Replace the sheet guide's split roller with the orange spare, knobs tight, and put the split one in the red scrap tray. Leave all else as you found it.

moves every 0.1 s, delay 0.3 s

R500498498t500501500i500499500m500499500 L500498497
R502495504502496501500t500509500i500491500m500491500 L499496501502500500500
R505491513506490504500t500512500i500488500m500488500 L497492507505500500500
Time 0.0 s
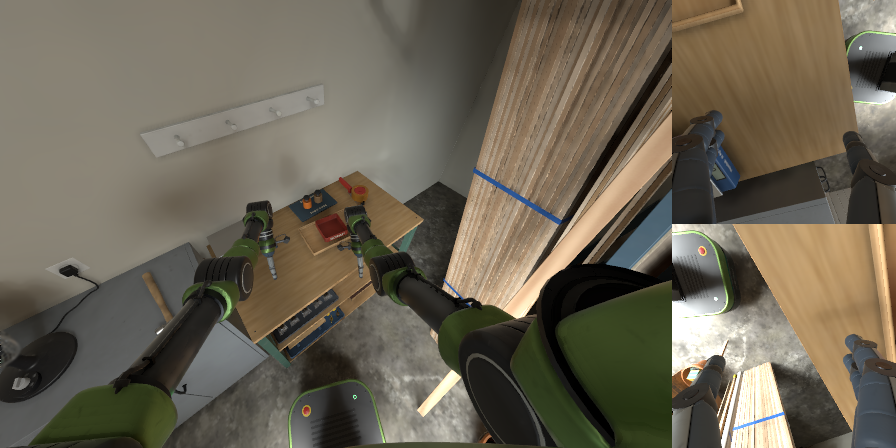C549 R524718384500600500478500597126t500425646i512574647m488574647e538632321 L437703374500600500522500403126t500575645i512426647m488426647e439618310

R511484527510480507500t500511500i500489500m500489500 L494485517510499501500
R517478540515469509500t500510499i500490499m500490499 L492477526515498501500
R522473547516460509500t500511500i500489500m500489500 L489469532519498502500
R527473548516455507500t500511500i500489500m500489500 L488464534521498502500
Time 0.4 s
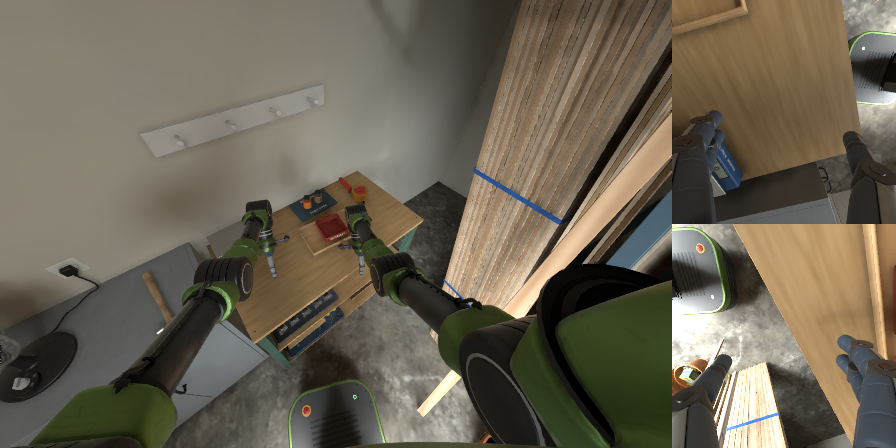C549 R525716387496600504469495595109t500436646i512562647m488562647e539633320 L436702377500600504522504403126t500575645i512426647m488426647e439619309

R530475544514452504500t500512500i500488500m500488500 L487459533522498502500
R534479539512451501500t500511500i500489500m500489500 L487456531523498502500
R536485534509450497500t500511500i500489500m500489500 L487453527523498502500
R540492529506450494500t500505500i500496500m500496500 L487450524523498503500
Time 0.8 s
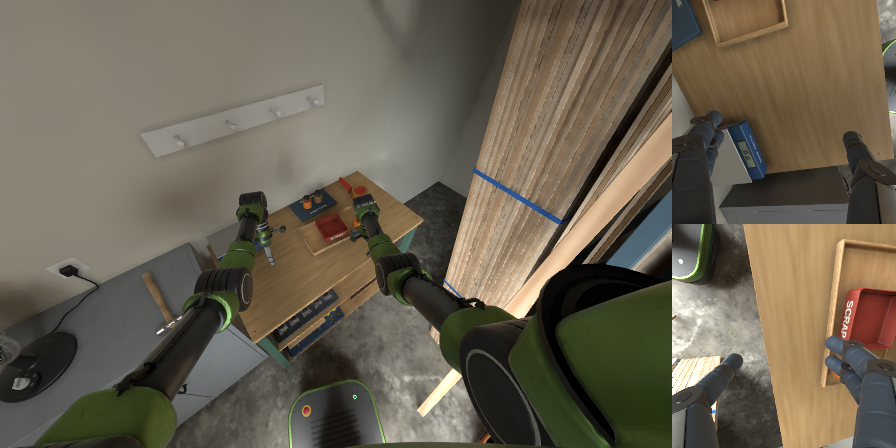C549 R531709401484597515437478574088t500447646i512552647m488552647e542633321 L433693387498597522524522405126t500575645i512426647m488426647e438623306

R542499525504451490500t500517498i500487499m500487499 L487448520522498503500
R546502522502451488500t500504500i500497500m500497500 L487445516522498503500
R548505519500452485500t500515497i500487498m500487498 L487443512522498503500
R551506517498452483500t500494500i500503500m500503500 L487442507522498503500
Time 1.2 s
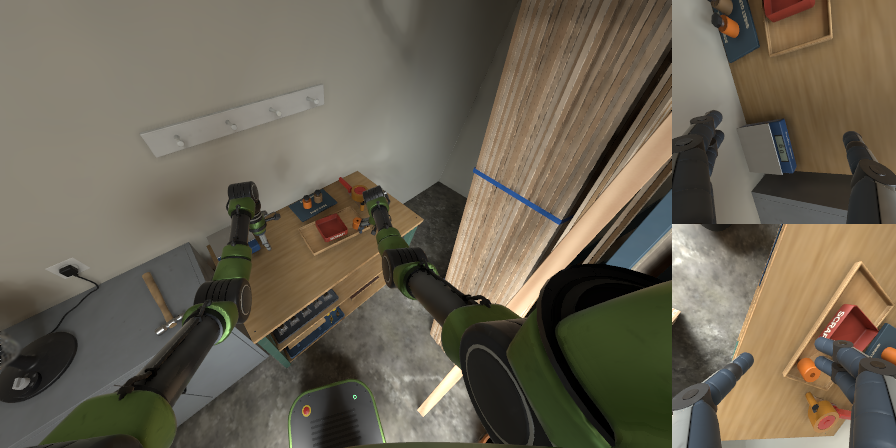C549 R545705414478597513406475522063t500460646i512540647m488540647e547629326 L428676398494587548525548416126t500575645i512426647m488426647e437630300

R548506514498458483500 L489447504520498502500
R540504511498465485500t500491501 L491457501516499502500
R527503506498476489500 L495471500511499501500
R515501502 L497484499
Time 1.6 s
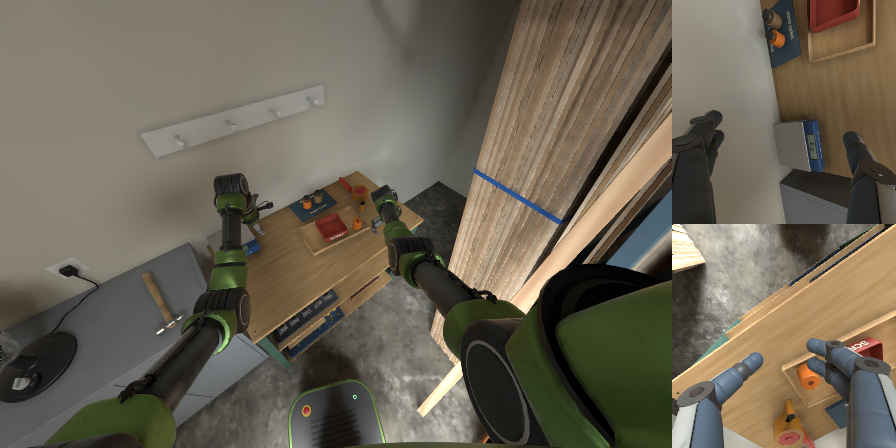C549 R561708420490599502405491471055t500464645i512536646m488536646e551623331 L424658402490574567525567430126t500575645i512426647m488426647e436634295

hold
hold
hold
hold
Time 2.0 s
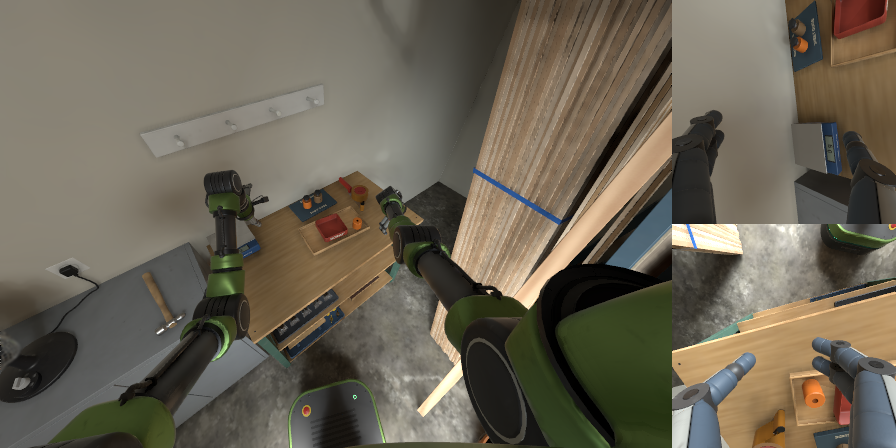C549 R568709423499600499412499452062t500460645i512539646m488539646e553618335 L423651402489567574525574437126t500575645i512426647m488426647e436635294

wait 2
L500499498
L499499497
hold
L499498497
hold
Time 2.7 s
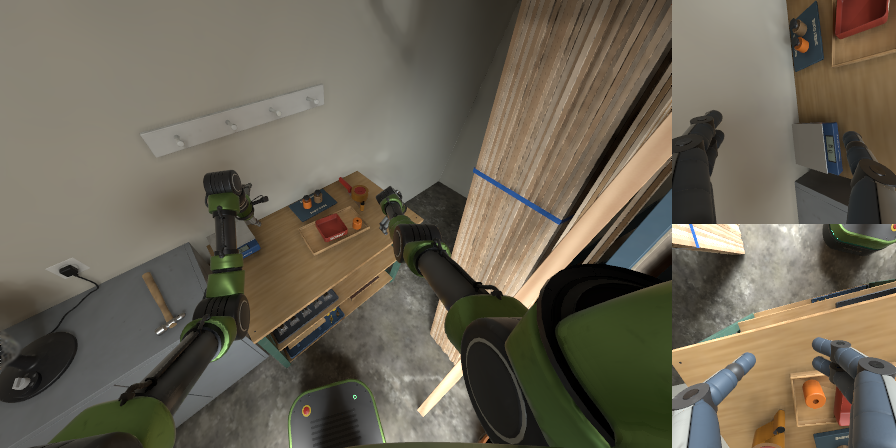C549 R568709423499600499412499452062t500460645i512539646m488539646e553618335 L423650402489567574525574437126t500575645i512426647m488426647e436636294

hold
hold
hold
L500501499
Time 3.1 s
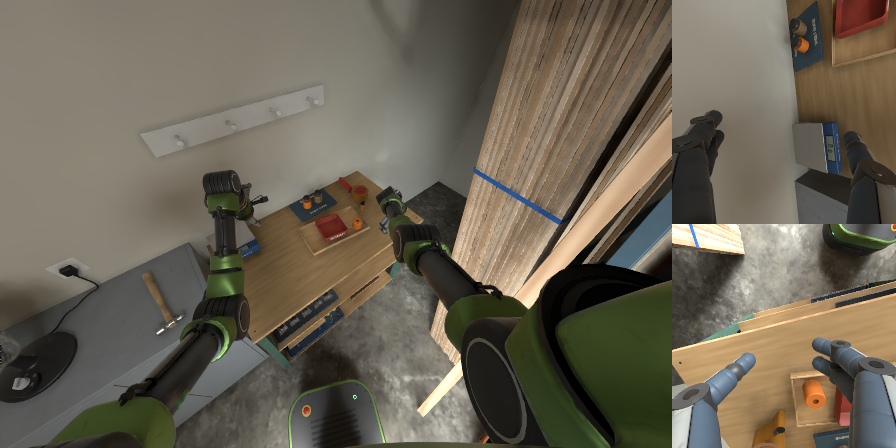C549 R568709423499600499412499452062t500460645i512539646m488539646e553618335 L423650402489567574525574437126t500575645i512426647m488426647e436636294

Re499508497 L500503499e500501502
R500497496e499515494 L500506498e500505502
Re499522492 L500508498e500508502
Re499522493 L499511498e500510502
Re499524493 L499514499e500513502
Re499525494 L499517499e499516502
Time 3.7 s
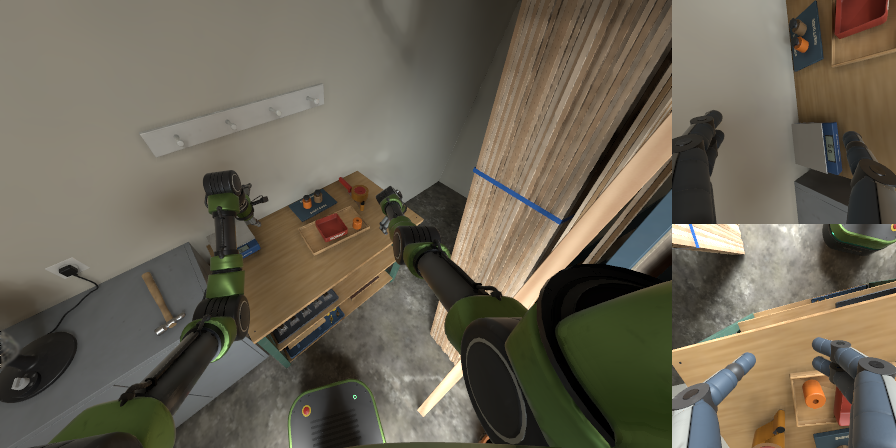C549 R568708423500600499412499452062t500460645i512539646m488539646e553621332 L423650402489567574525574437126t500575645i512426647m488426647e436636293

Re499527495 L500519499e500519502
Re499528496 L500521498e500521502
R499498498e499529496 L500524498e500523502
Re499530497 L500526498e500525502
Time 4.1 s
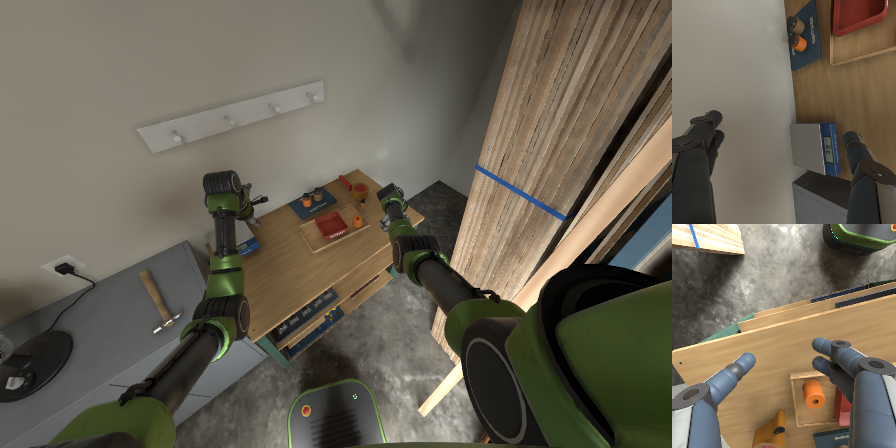C549 R568703422500600500412499452062t500460645i512539646m488539646e553626329 L422650402489567574525574437126t500575645i512426647m488426647e436637294

Re499530498 L499527499e500527502
R500498498e499530499 L499528499e500528502
Re500529500 L499529499e500528502
Re500528501 L500529498e500528501
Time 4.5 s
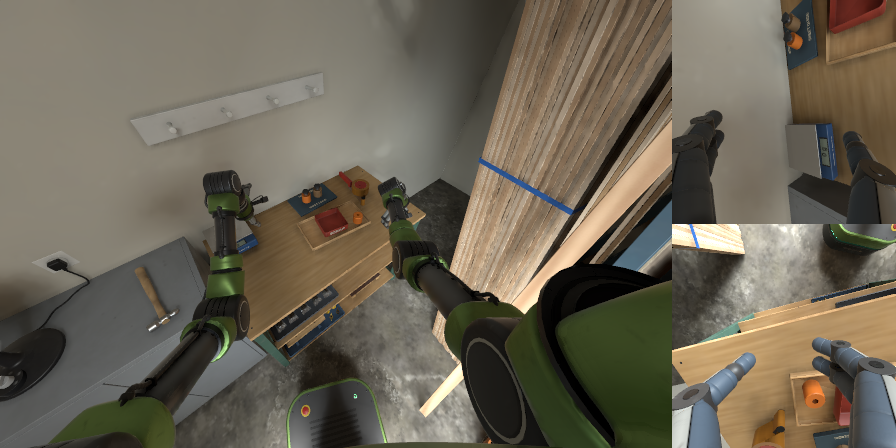C549 R568694422500600500412499452062t500460645i512539646m488539646e553628327 L423650402489567574525574437126t500575645i512426647m488426647e436637294

Re499526502 L500529498e500528501
Re499525503 L500529498e500528501
Re499524504 L500529499e500527502
Re499524504 L500528499e500527502
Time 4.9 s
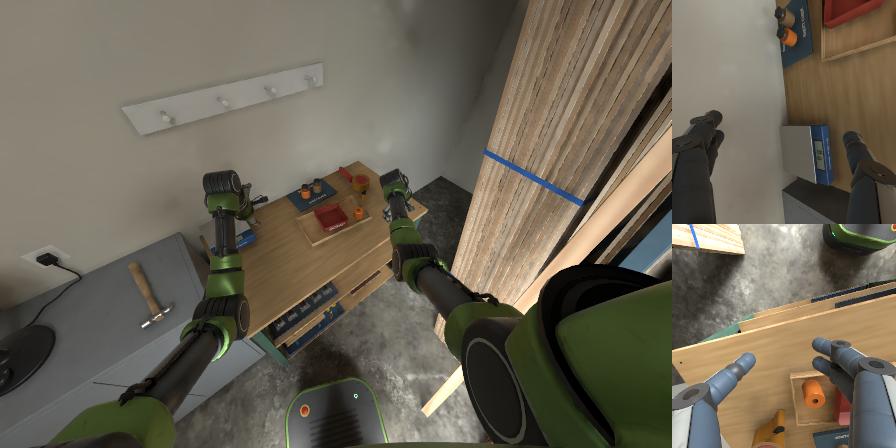C549 R568685422499600500412499452062t500460645i512539646m488539646e553629327 L423650402489567574525574437126t500575645i512426647m488426647e436637294

Re499523505 L499526499e500526502
R499499499e499521505 L499524499e500525502
Re499519505 L499522498e500522502
Re499516505 L500520498e500520502
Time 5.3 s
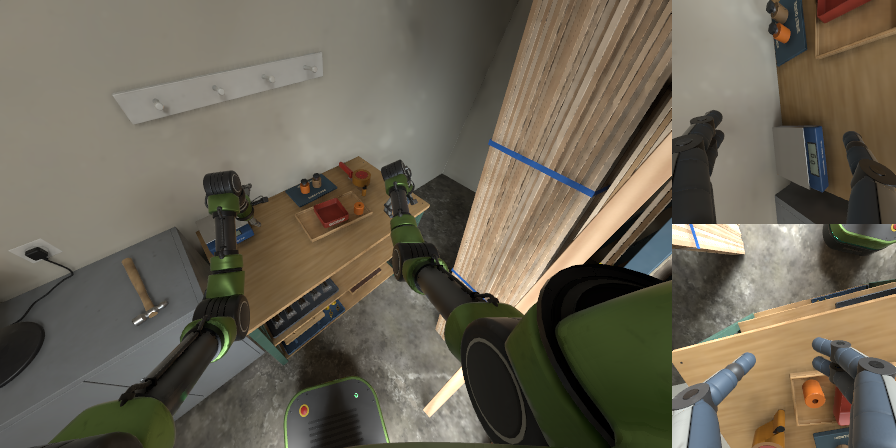C549 R568675422500600500412499452062t500460645i512539646m488539646e553628327 L423651402489567574525574437126t500575645i512426647m488426647e436637294

R500500498e499513504 L500518498e500517501
Re499511504 L500515499e500514501
L500512499e500511502
L500509499e500508502
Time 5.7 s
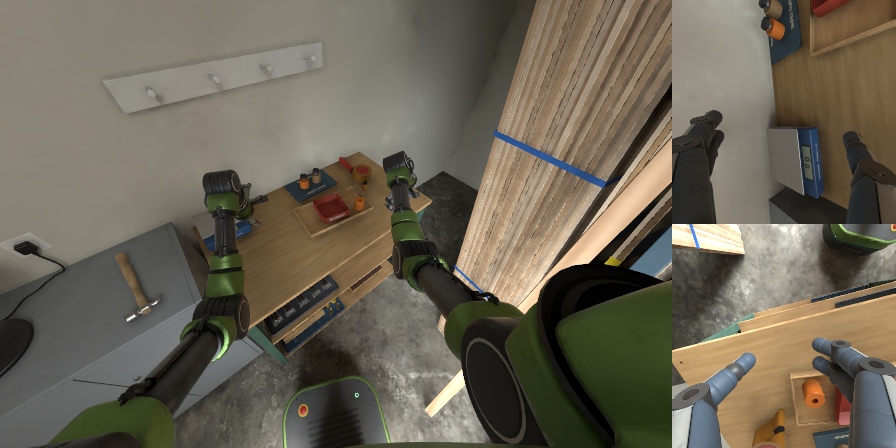C549 R568668422499600500412499452062t500460645i512539646m488539646e553627328 L422650402489567574525574437126t500575645i512426647m488426647e436636294

L500506499
hold
hold
hold
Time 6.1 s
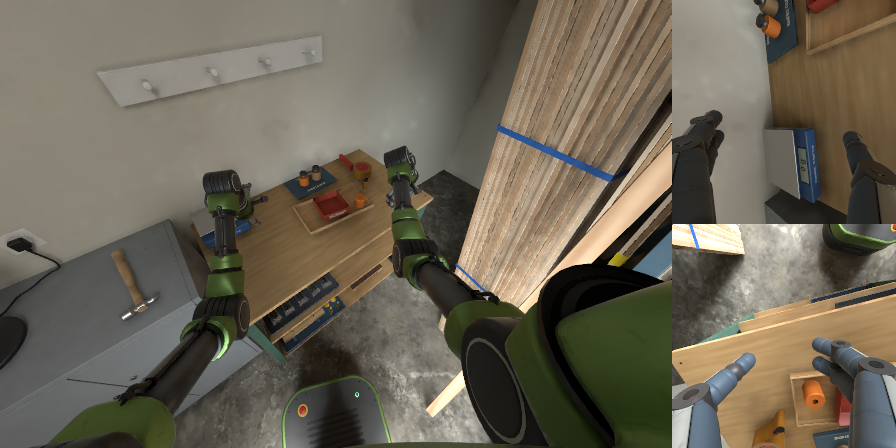C549 R568664422499600500412499452062t500460645i512539646m488539646e553626329 L423650402489567574525574437126t500575645i512426647m488426647e436636294

hold
B501499501
B503494507
B508486516
B515476527
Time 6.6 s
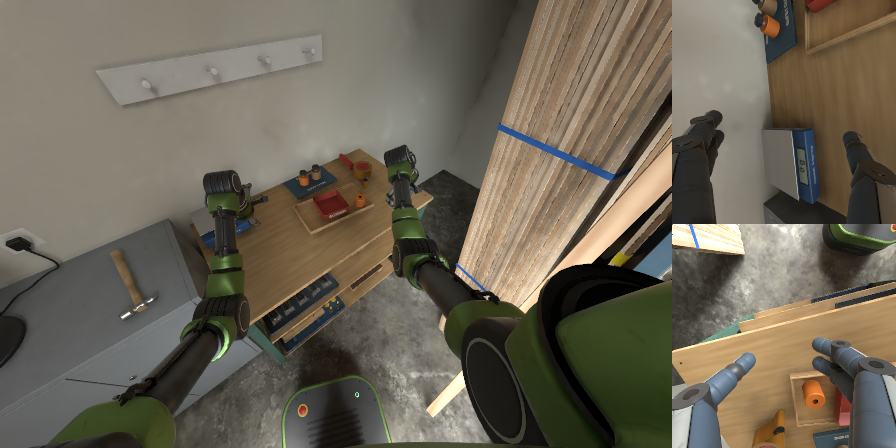C549 R568664422499600499412499452062t500460645i512539646m488539646e553625329 L423650402489567574525574437126t500575645i512426647m488426647e436636294

R502501501500500500500 B521467537
B526460547
R502502501 L502500501 B530454554
B534448560
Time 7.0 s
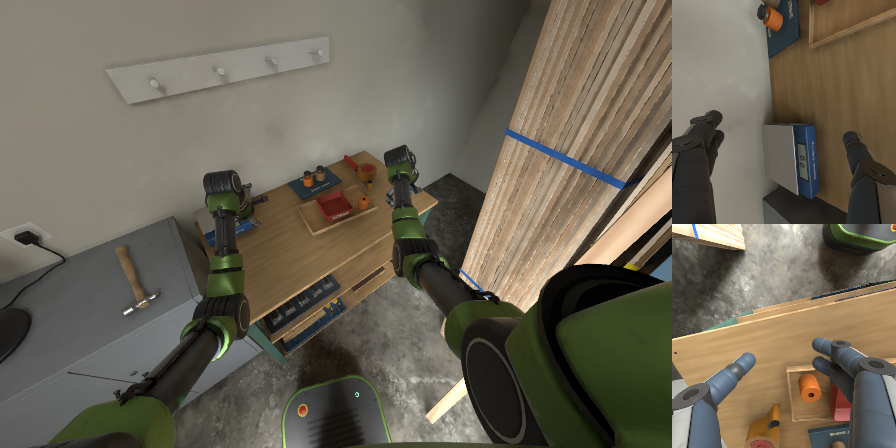C549 R569663423500600500412500452062t500460645i512539646m488539646e554625333 L423650403489567574525574437126t500575645i512426647m488426647e438635296

B537444565
B539443568
B540442569
B539442569
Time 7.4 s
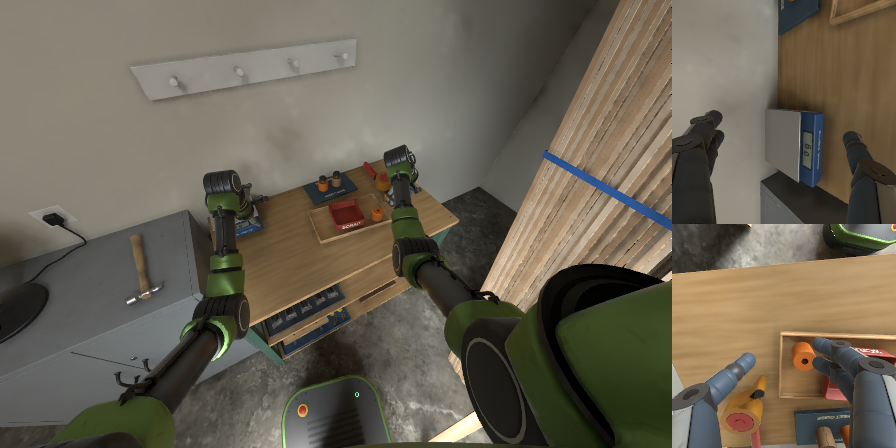C549 R568663423500600500412500452062t500460645i512539646m488539646e553625333 L423650403489567574525574437126t500575645i512426647m488426647e437636295

B538443567
B535447563
B532452557
B528458551
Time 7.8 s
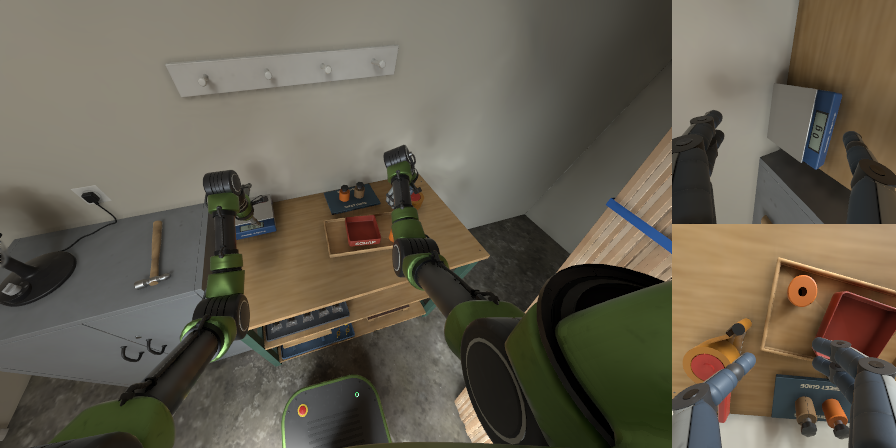C549 R568664422500600499412499452062t500460645i512539646m488539646e552625332 L422650402489567574525574437126t500575645i512426647m488426647e436636294

B523464542
B518472533
B512480522
B506490512
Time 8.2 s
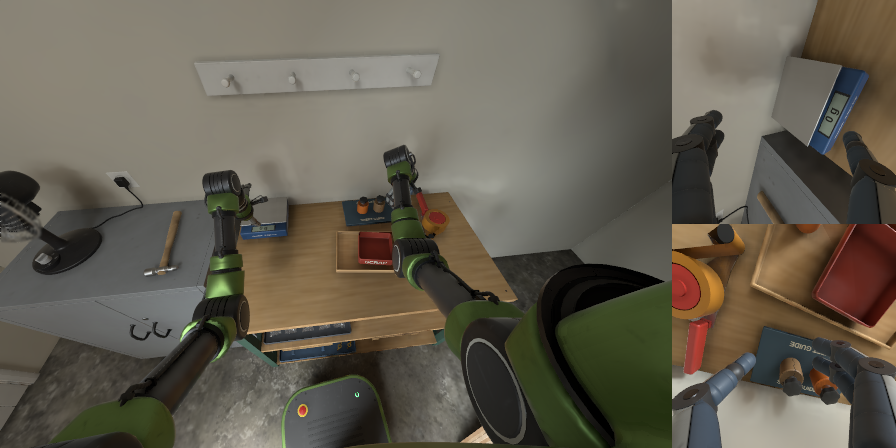C549 R567664422500600499412499452062t500460645i512539646m488539646e552626330 L422650402489567574525574437126t500575645i512426647m488426647e436636293

hold
hold
hold
hold
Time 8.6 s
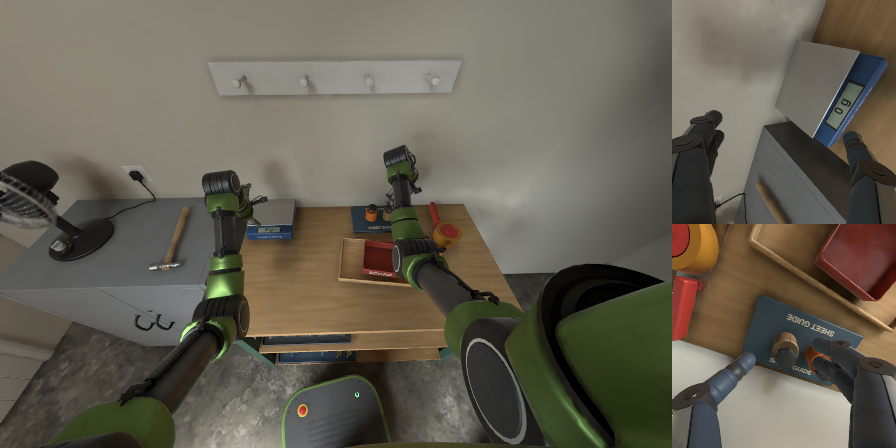C549 R567664422500600499412499452062t500460645i512539646m488539646e552626327 L422650401489567574525574437126t500575645i512426647m488426647e435636292

hold
hold
hold
hold
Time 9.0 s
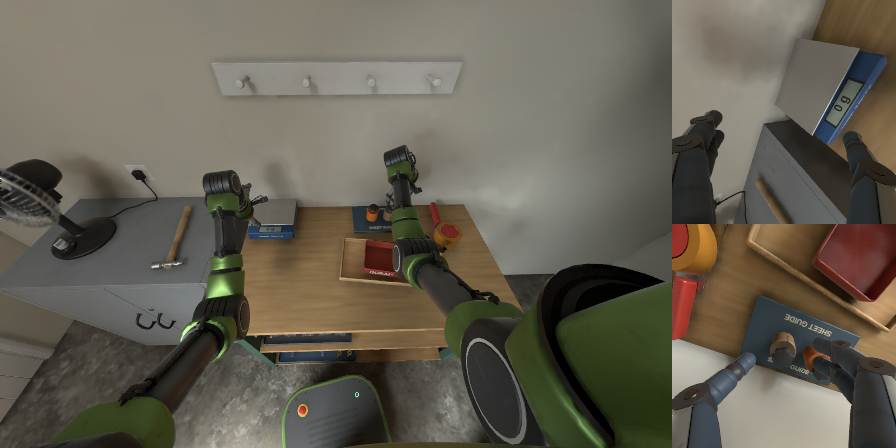C549 R568663423500600500412500452062t500460645i512539646m488539646e553625329 L423650402489567574525574437126t500575645i512426647m488426647e436636294

hold
hold
hold
R499500500
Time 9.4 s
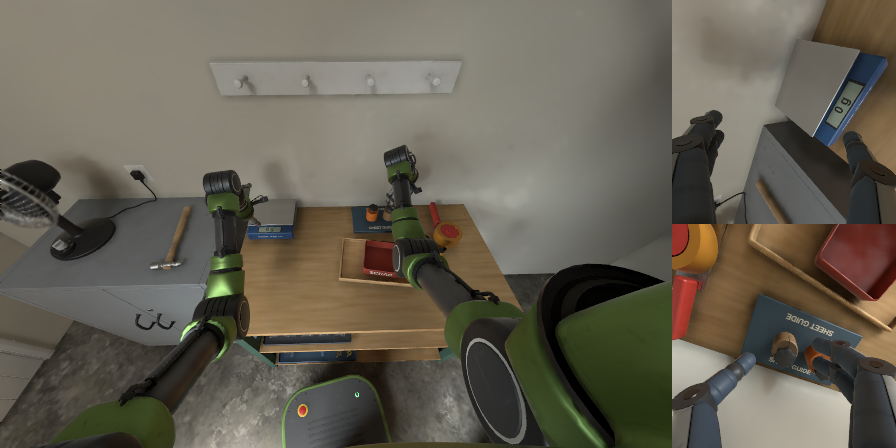C549 R568664422500600500412499452062t500460645i512539646m488539646e553626329 L422650402489567574525574437126t500575645i512426647m488426647e436636294

R496505507
R492511516
R489516523
R488518524
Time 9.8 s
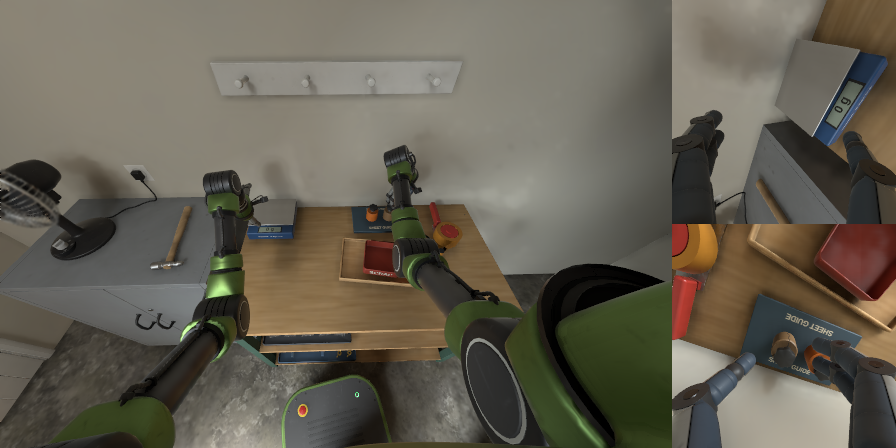C549 R568664423500600500412499452062t500460645i512539646m488539646e553625329 L422650402489567574525574437126t500575645i512426647m488426647e436636294

R491513518
hold
hold
hold
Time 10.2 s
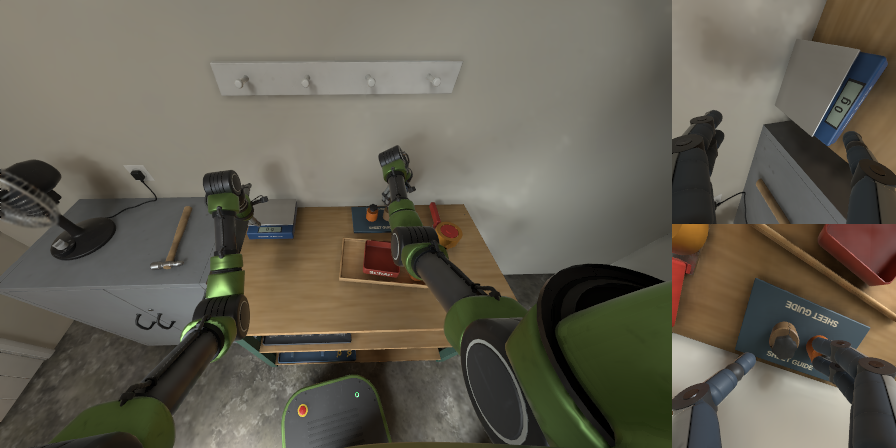C549 R565669430500600499412499452062t500460645i512539646m488539646e552619334 L423650402489567574525574437126t500575645i512426647m488426647e436636294

hold
hold
hold
hold
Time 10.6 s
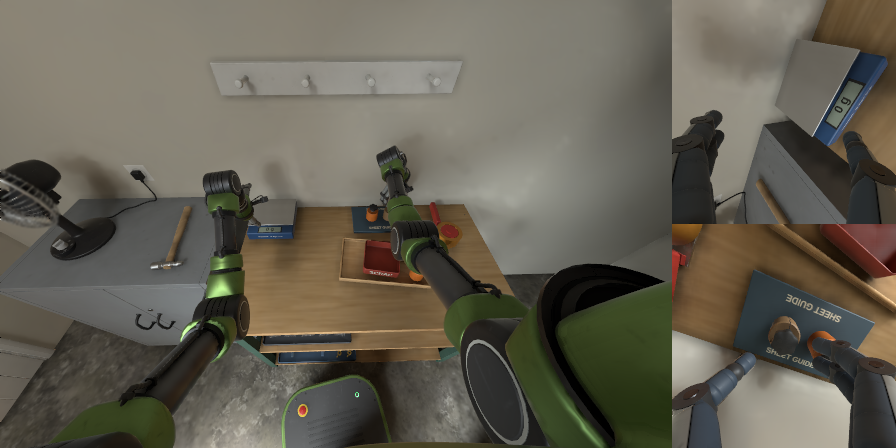C549 R564670431500600500412499452062t500460645i512539646m488539646e551616336 L423650402489567574525574437126t500575645i512426647m488426647e436636294

R499498497
hold
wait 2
R500498498
hold
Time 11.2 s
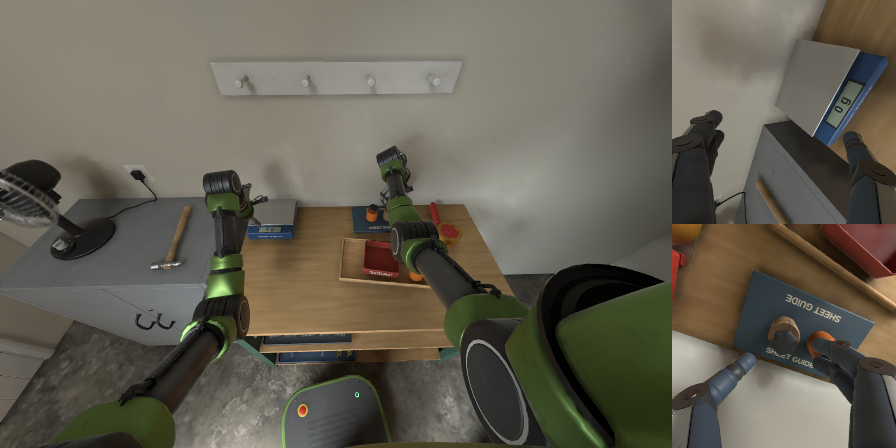C549 R564670431500600500412499452062t500460645i512539646m488539646e551616336 L423650402489567574525574437126t500575645i512426647m488426647e436636294

hold
R500508498t500505500i500495500m500495500
R500518498
R500523498t500505500i500495500m500495500
R500522498t500505500i500495500m500495500
R500517499t500505500i500495500m500495500
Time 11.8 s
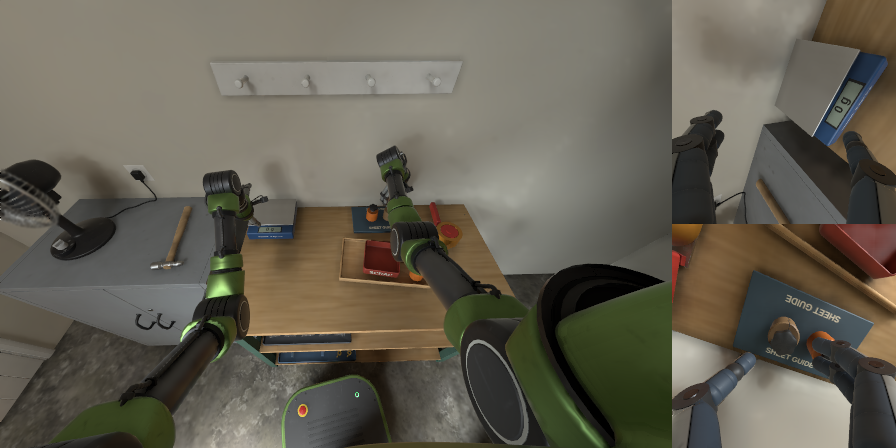C549 R564671431500600500412499452058t500462645i512537646m488537646e551616336 L423650402489567574525574437126t500575645i512426647m488426647e436636294

R500512498t500505500i500495500m500495500
R500507498t500505500i500495500m500495500
Rt500505500i500495500m500495500
R500501498t500505500i500495500m500495500
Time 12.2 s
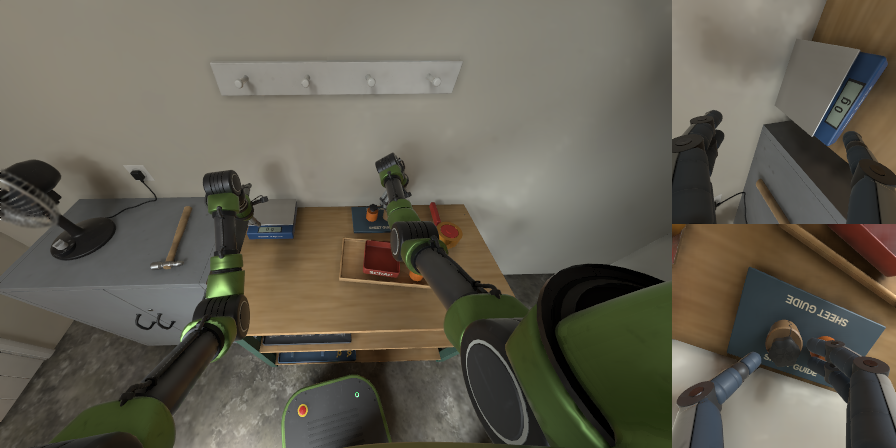C549 R564678431500600499412499452047t500468645i512531647m488531647e551616336 L423650402489567574525574437126t500575645i512426647m488426647e436636294

Rt500505500i500495500m500495500
Rt500504500i500495500m500495500
Rt500504500i500495500m500495500
Rt500499500i500495500m500495500
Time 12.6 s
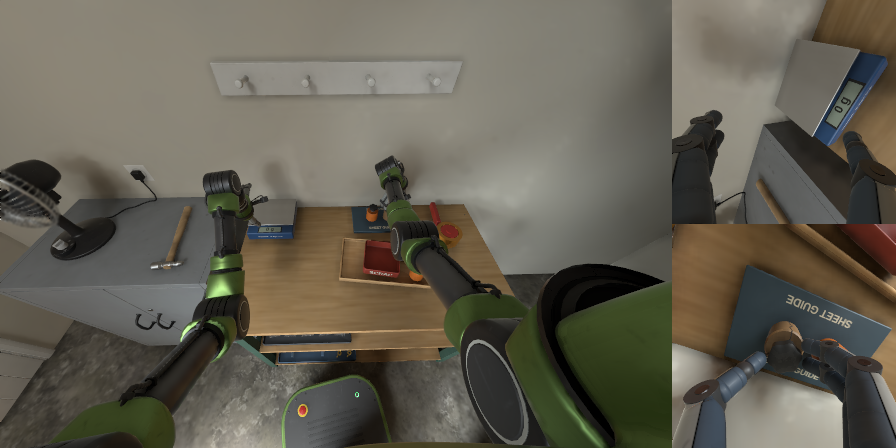C549 R564680431500600500412499452035t500473645i512526647m488526647e551616336 L423650402489567574525574437126t500575645i512426647m488426647e436636294

Rt500505499i500496499m500496499
Rt500519493i500487495m500486495
R500499498501498500500t500531486i500478491m500477491
R499499499501488500500t500533482i500475489m500474489
R499498498501477500500t500533483m500474489
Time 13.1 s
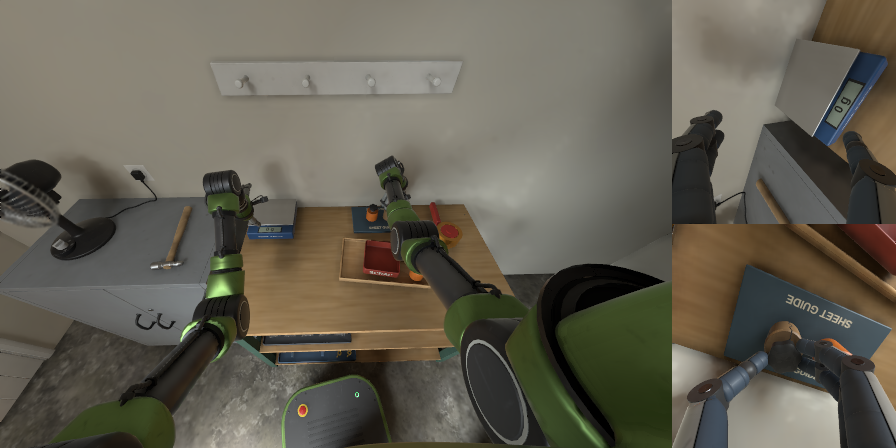C549 R564680431500600500412499452028t500476645i512521646m488522647e551616336 L423650402489567574525574437126t500575645i512426647m488426647e436636294

R499498498500467499500t500532484i500475489
R499498498500463499500
R499498498500461499500
R499498498501462500500
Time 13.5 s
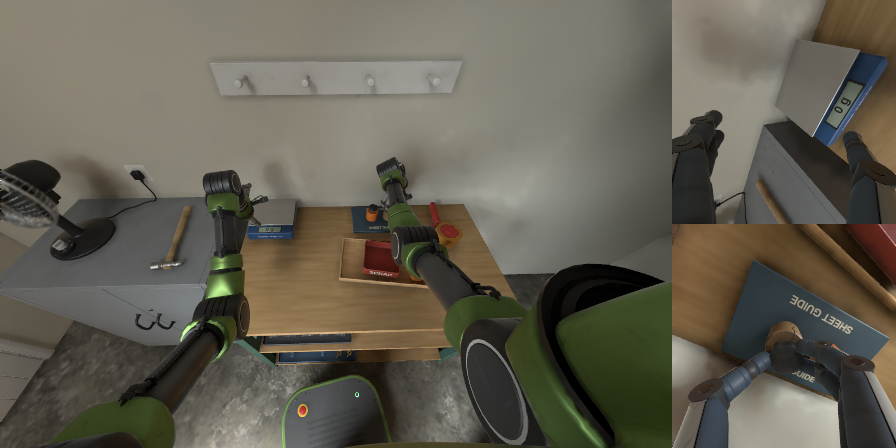C549 R564680431499600500423499437026t500478644i512521646m488521646e552620333 L422650402489567574525574437126t500575645i512426647m488426647e436636294

R498498498501472500500
hold
hold
hold
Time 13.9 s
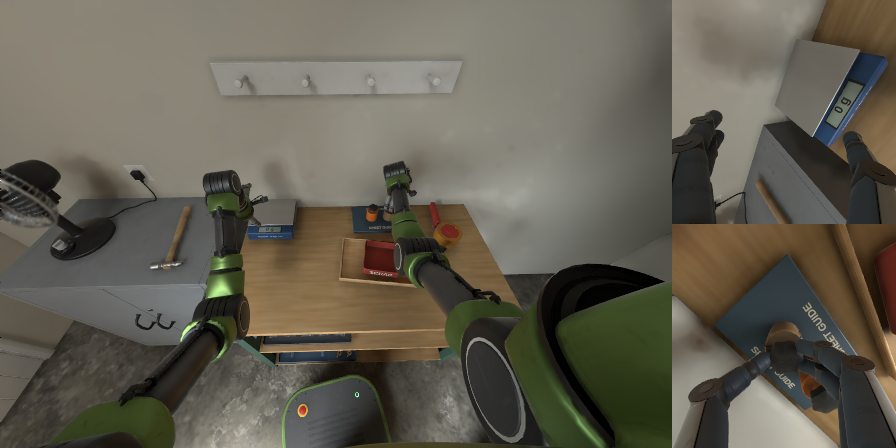C549 R564680431500600500453500412026t500478644i512520646m488521646e554626328 L422650402489567574525574437126t500575645i512426647m488426647e436636293

hold
hold
Rt500517494i500487496m500486496
R498498496t500501500i500499500m500499500
R497498495t500499500i500501500m500501500
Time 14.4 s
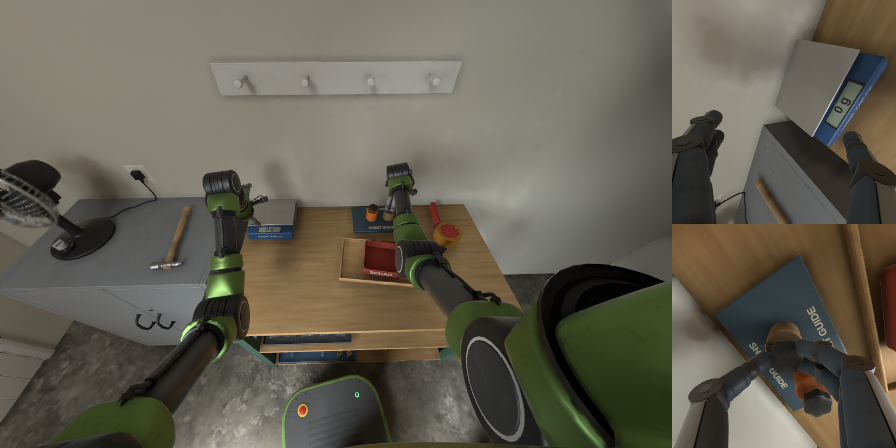C549 R564680431500600500458500409026t500478644i512520646m488522646e555626328 L422650402489567574525574437126t500575645i512426647m488426647e436636293

R494498493t500498500i500503500m500503500
R484499492t500498499i500504500m500504500
R474499490t500498499i500506500m500506500
R471499483t500499499i500506500
R476499473t500502500
